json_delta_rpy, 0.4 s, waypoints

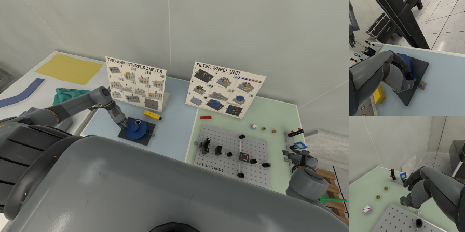R 378 -492 162, 63 11 -77, 16 -99 0, 29, tips 17 24 124, 26 69 125, 6 70 124, -13 41 67. L 306 428 57, 0 0 -100, 51 86 0, 25, tips 17 -26 123, 25 -68 125, 6 -67 124, -13 -40 66. Base. Head 17 62. Camera 112 19 748, 45 14 -88, 29 -96 0

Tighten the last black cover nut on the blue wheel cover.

{"right": {"position": {"x": -0.1, "y": 0.0, "z": 0.1}, "thumb": {"thumb_x": -0.2, "thumb_y": -0.7, "thumb_z": -0.3}, "index": {"index_x": -0.1, "index_y": -0.1, "index_z": -0.3}, "middle": {"middle_x": 0.0, "middle_y": 0.9, "middle_z": 0.3}, "ring": {"ring_x": -0.3, "ring_y": 0.0, "ring_z": -0.7}}, "left": {"position": {"x": -0.6, "y": -0.2, "z": -0.2}, "rotation": {"roll": 0.1, "pitch": -0.5, "yaw": 53.9}, "thumb": {"thumb_x": 0.1, "thumb_y": 0.2, "thumb_z": 0.0}, "index": {"index_x": -0.1, "index_y": 0.1, "index_z": 0.0}, "middle": {"middle_x": 0.0, "middle_y": -0.1, "middle_z": 0.0}, "ring": {"ring_x": -0.2, "ring_y": 0.0, "ring_z": 0.1}}}
